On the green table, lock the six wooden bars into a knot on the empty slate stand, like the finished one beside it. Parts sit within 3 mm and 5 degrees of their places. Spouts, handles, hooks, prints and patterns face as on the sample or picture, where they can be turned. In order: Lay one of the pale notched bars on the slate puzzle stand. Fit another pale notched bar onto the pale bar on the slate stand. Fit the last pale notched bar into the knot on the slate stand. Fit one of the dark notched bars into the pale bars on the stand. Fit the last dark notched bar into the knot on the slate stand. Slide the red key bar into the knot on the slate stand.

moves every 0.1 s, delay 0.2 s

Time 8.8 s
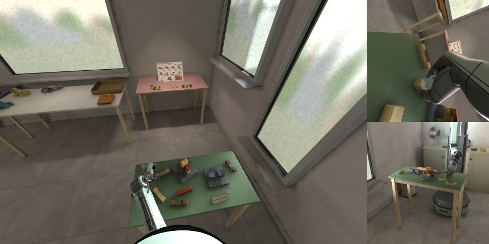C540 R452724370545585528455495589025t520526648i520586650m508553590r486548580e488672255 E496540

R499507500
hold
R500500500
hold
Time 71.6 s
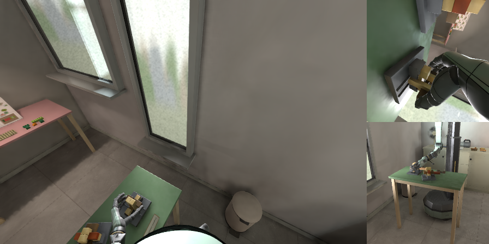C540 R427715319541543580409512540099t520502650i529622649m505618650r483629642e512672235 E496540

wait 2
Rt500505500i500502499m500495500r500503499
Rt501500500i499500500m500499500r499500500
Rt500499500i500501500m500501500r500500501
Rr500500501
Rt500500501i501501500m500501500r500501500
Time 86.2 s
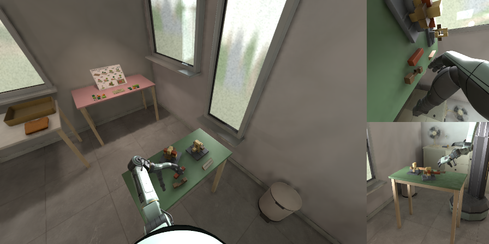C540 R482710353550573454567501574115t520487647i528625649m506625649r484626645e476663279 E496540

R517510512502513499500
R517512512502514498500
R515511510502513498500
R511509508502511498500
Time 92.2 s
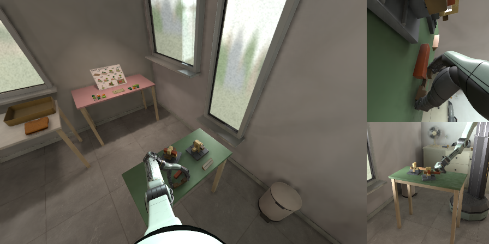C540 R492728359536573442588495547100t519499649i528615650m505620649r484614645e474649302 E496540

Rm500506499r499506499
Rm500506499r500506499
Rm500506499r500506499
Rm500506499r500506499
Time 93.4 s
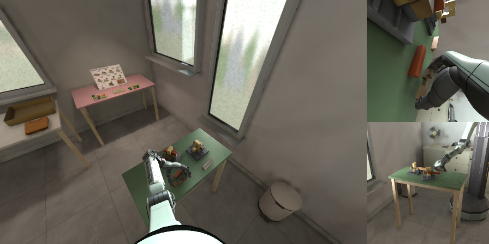C540 R490721359533575443586502552106t519500649i527616650m506633647r483627643e477655295 E496540

R488480497499490512500
R486481496499489513500
R484484494499489514500
R482488493499489514500
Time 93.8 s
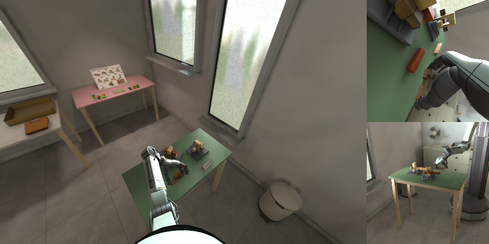C540 R484712358526581448573519566106t519500649i527616650m506633647r483627643e480661286 E496540

R481492492499489513500
R480495491498489514500
R478497490497489514500
R478498489497490514500
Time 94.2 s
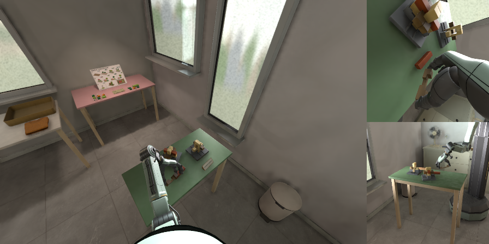C540 R476709355518585450557532576106t519500649i527616650m506633647r483627643e482664280 E496540

R477498487497490514500
R477498486497490514500
R477497485497490514500
R478496484497489515500
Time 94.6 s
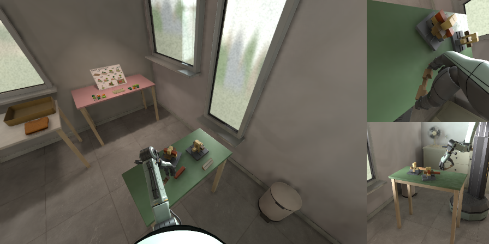C540 R466708349509585449535545582106t519500649i527616650m506633647r483627643e484666275 E496540

R477496484497489515500
R477496484496489514500
R477495483496489514500
R478493483496490514500
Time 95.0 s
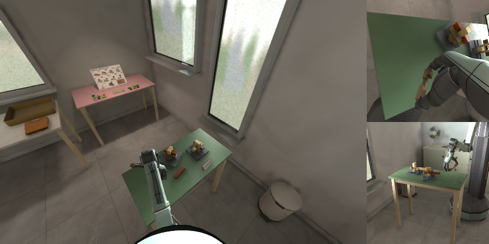C540 R455706342500584446510554584106t519500649i527616650m506633647r483627643e486668271 E496540

R478493482496490514500
R478493481497489514500
R479493482497490513500
R481492484497491512500
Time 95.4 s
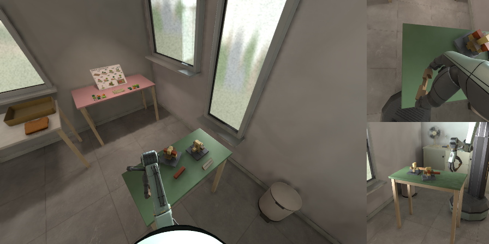C540 R443702333492580441481557580106t519500649i527616650m506633647r483627643e487669268 E496540

R485494486497492510500
R489496490497494507500
R493497494498497505500
hold
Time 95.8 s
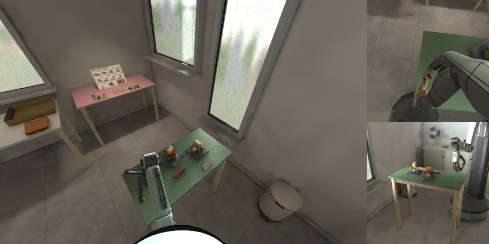C540 R437700327489577437465556575106t519500649i527616650m506633647r483627643e488669266 E496540

hold
hold
B500500498
B500500492
B500500484
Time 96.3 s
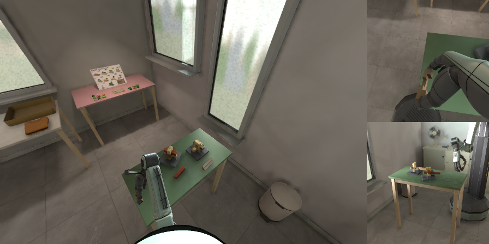C540 R437700327488577437464556575106t519500649i527616650m506633647r483627643e488669266 E496540

B500500476
B500500469
R501500500 B500500462
B500500455
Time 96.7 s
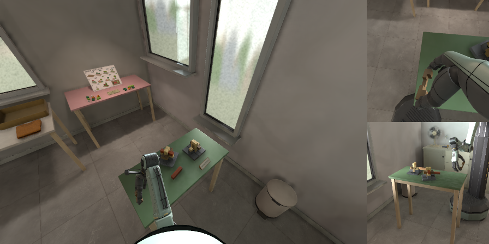C540 R437700327488576437464556575106t519500649i527616650m506633647r483627643e488669266 E496540

B500500450
R501500501 B500500445
B500500441
B500500438
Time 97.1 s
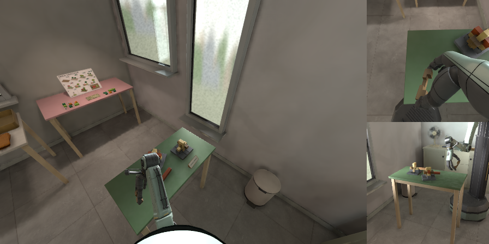C540 R437700327488576437464556575106t519500649i527616650m506633647r483627643e488669266 E496540

B500500436
B500500434
B500500434
B500500434
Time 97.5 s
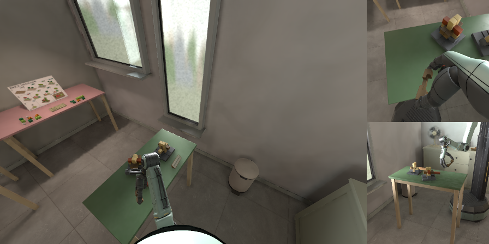C540 R437700327488576437464556575106t519500649i527616650m506633647r483627643e488669266 E496540

B500500436
B500500438
B501500442
B501500445
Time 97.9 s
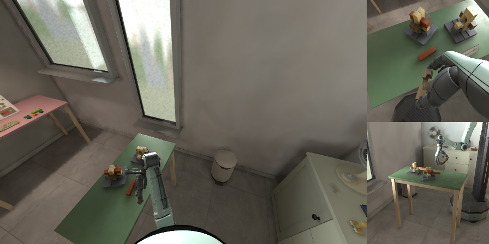C540 R437700327487576437464556575106t519500649i527616650m506633647r483627643e489669266 E496540

B500500451
B500500456
B500500463
R499500499 B500500469
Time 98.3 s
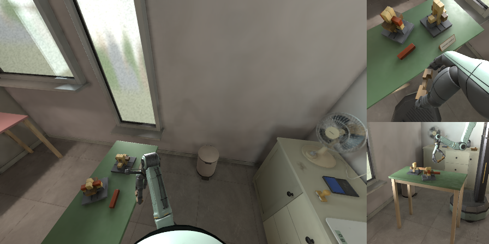C540 R437700327487576437464556575106t519500649i527616650m506633647r483627643e488669266 E496540

B500500477
B500500484
R499499500 B500500492
B502500499
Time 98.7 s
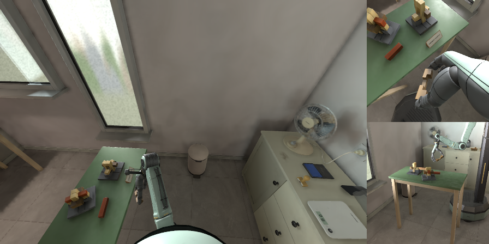C540 R437700327487576437464556575106t519500649i527616650m506633647r483627643e488669266 E496540

B509500505
B518500510
B527500513
B535501516
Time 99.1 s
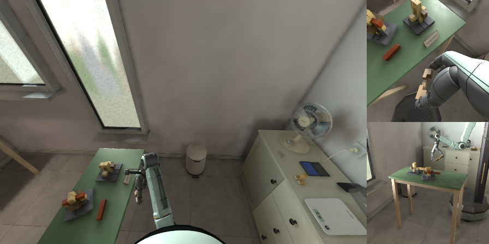C540 R437699328487577437464556575106t519500649i527616650m506633647r483627643e487669268 E496540

R500501501 B542501520
B548501522
B553501524
B557502527
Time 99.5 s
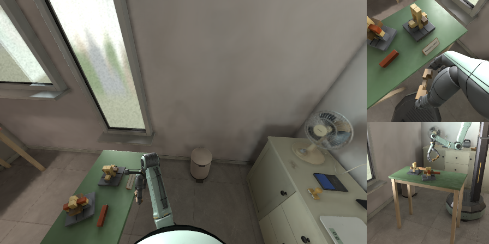C540 R437700327488577437464556575106t519500649i527616650m506633647r483627643e487669269 E496540

B559502529
B560502528
R499500500 B560502527
B559501527
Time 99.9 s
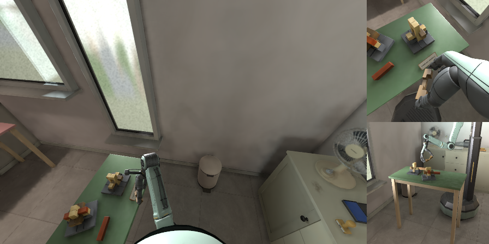C541 R437700327488576437464556575106t519500649i527616650m506633647r483627643e488669266 E496540

B556501525
B551501525
B546501523
B539501519
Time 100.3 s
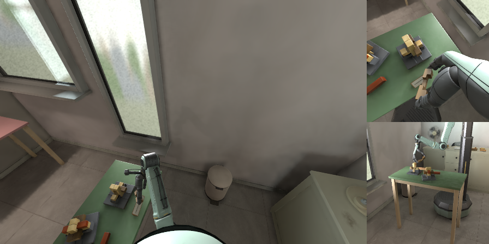C541 R436700326488576437464556575106t519500649i527616650m506633647r483627643e488669265 E496540

R501499499 B532501515
R501499499 B524501511
B515500506
hold
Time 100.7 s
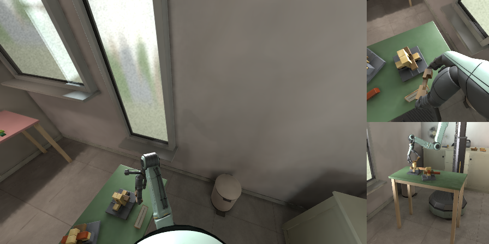C541 R437700327488576437464556575106t519500649i527616650m506633647r483627643e488669265 E496540

hold
hold
hold
hold
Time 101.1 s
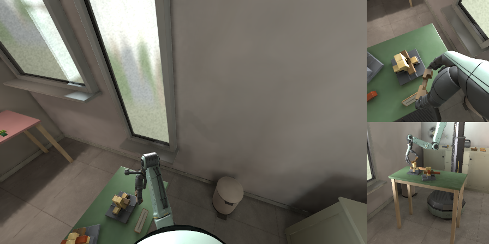C540 R437700327488577437464556575106t519500649i527616650m506633647r483627643e488669267 E496540

hold
hold
hold
R495496501501498502500
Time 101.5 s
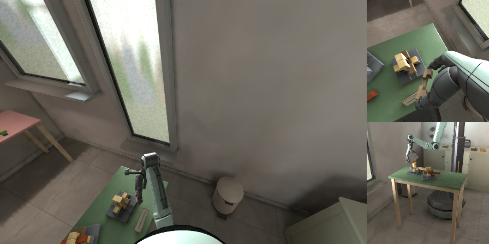C540 R437700327488576437464556575106t519500649i527616650m506633647r483627643e488669266 E496540

R490492502502495505500
R485487503503492508500
R481483502503490511500
R478481500504489513500
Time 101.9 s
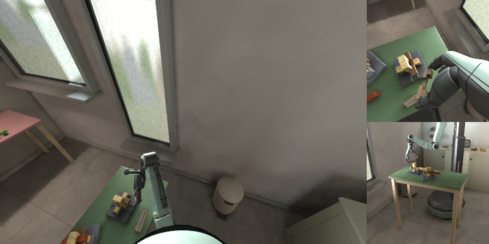C540 R433696328487577438455551573106t519500649i527616650m506633647r483627643e487669267 E496540

R476481499505489514500
R474484495504489515500
R471489490504489515500
R468498484503489515500
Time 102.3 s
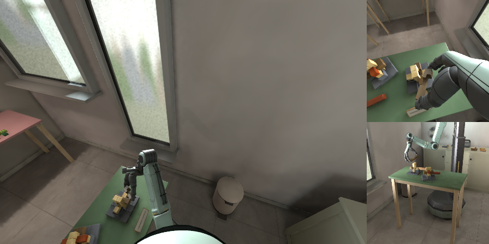C540 R423689328482578441436537568106t519500649i527616650m506633647r483627643e486668270 E496540

R467508479502489514500
R471523477502490513500
R478534479503491513500
R491536488502493510500
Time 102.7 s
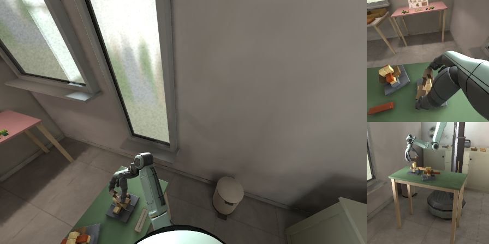C540 R409690320476577441419518556106t519500649i527616650m506634647r483627643e485669265 E496540

R501532497502496507500
R504526501501498504500
R502519501
R501509501
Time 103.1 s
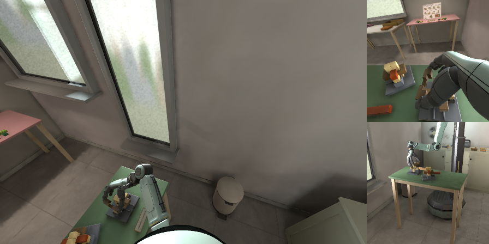C540 R405705316472575440412505548106t519500649i527616650m506634647r483627643e487670262 E496540

hold
hold
R500500500
R500501500
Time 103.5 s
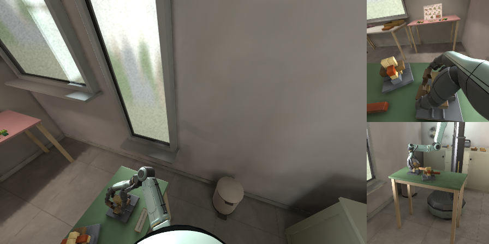C540 R406708316472575440412505548106t519500649i527616650m506634647r483627643e487670262 E496540

R500502500
R500503501499500501500
R500502502
R501501504
R501500504
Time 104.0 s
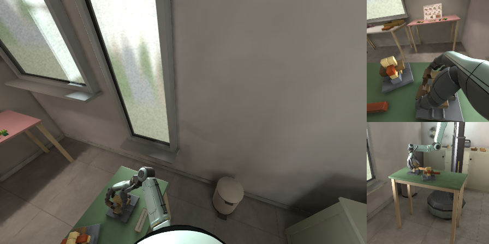C540 R406709317471575440412505548106t519500649i527616650m506634647r483627643e487670262 E496540

R501500503
R502500502
R503500500
hold
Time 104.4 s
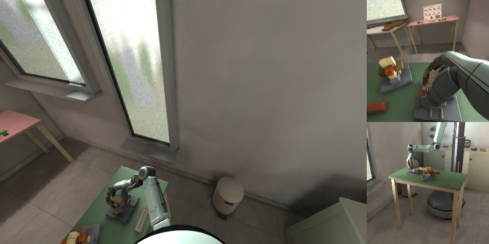C540 R406709318471574440412505548106t519500649i527616650m506634647r483627643e487670263 E496540

R502500499
R501500500500497500500
R501499502500495500500
R500499503500495500500
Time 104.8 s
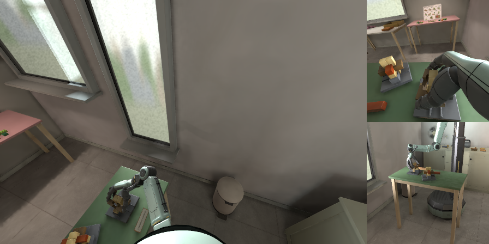C540 R407709318471574440412505547106t519500649i527616650m506634647r483627643e487670264 E496540

R500500503500495500500
R500500503499495500500
R501500504498495500500
R501501506497497501500
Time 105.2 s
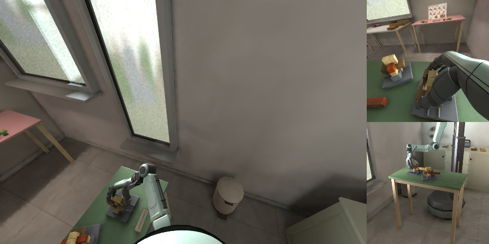C540 R407709319476574437409505540106t519500649i527616650m506634647r483627643e485668268 E496540

R501502506495498502500
R501501506495499502500
R501501504496500501500
R501500502
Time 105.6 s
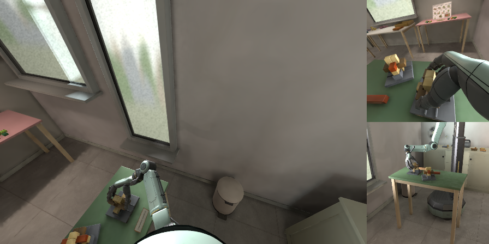C540 R408709321478570432407505535106t519500649i527616650m506634647r483627643e483666274 E496540

hold
hold
hold
R500503500
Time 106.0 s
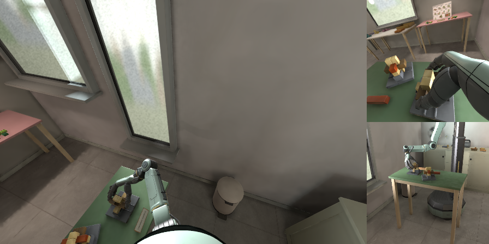C540 R408709322477568430407505536106t519500649i527616650m506634647r483627643e483666275 E496540

R500506500499500500500
R500507500
R500506500
R500506500
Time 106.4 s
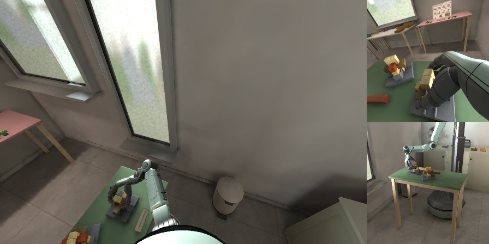C540 R408711322477567430407506535106t519500649i527616650m506634647r483627643e483666275 E496540

R500506500
hold
R500501500
hold
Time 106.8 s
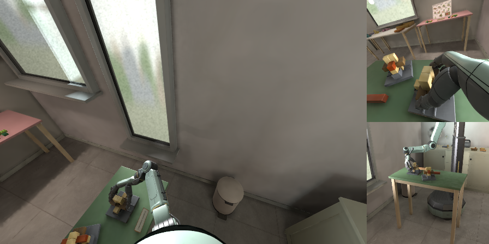C540 R408713322477567430407506535106t520500649i527616650m506634647r483627643e483666276 E496540

hold
Rt500506501i500494501m500502500r500503499
Rt499500500i500500501m500501500r500501500
Rt500499500i500501500m500499500
Rm500499500
Rt500499500i499500500r500501500
Rt500499500i500501500
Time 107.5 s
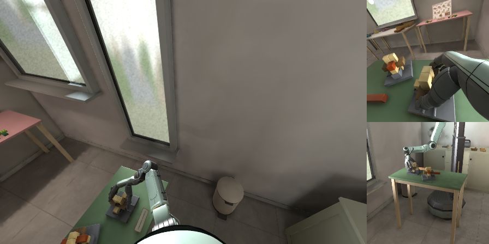C540 R408714322477567430407506535109t520498649i528618649m506634647r483629642e483666276 E496540

Rt500495500i500505500m500499500r500504500
Rt500490498i500504500m500496501r501501501
Rt500491499i500503500m499494502r501498502
Ri500502499m499495502r501496502
Rm499496502r500496502
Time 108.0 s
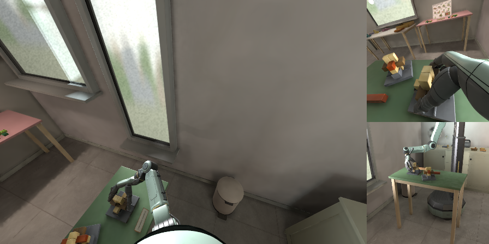C540 R408714322477567430407506535115t520489648i527624649m506630648r483630643e483666275 E496540

Ri500501500m500498501r500498501
Ri500501500
hold
hold
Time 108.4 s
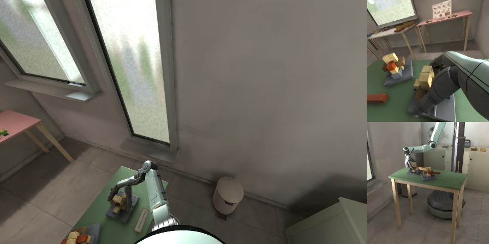C540 R408714322477567430407506535115t520487647i527626649m505626650r484627645e483666275 E496540

Rm500499500
Ri500503499r500499500
Ri500504499
hold
Ri500501499
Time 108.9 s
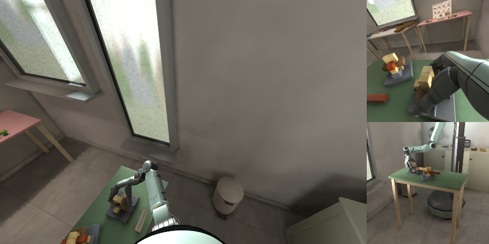C540 R408714322477567430407506535115t520487647i527624649m505626650r484626645e483666276 E496540

hold
hold
hold
hold
